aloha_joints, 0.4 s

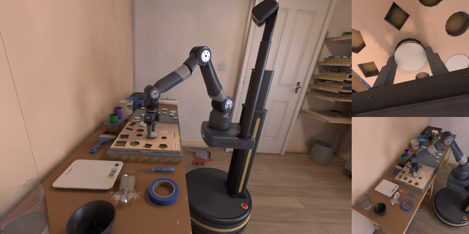R joints -28 44 76 0 60 39, 507 242 94, 0 0 -100, -19 -98 0, 55. Torso joints 433. Base. Camera 414 1051 484, -4 -94 -34, -100 2 7
[-0.495, 0.763, 1.331, 0.002, 1.043, 0.684, 0.50, 0.433, 0.000, 0.000, 0.000]

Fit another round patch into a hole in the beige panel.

[-0.495, 0.780, 1.335, 0.003, 1.021, 0.683, 0.45, 0.433, 0.000, 0.000, 0.000]
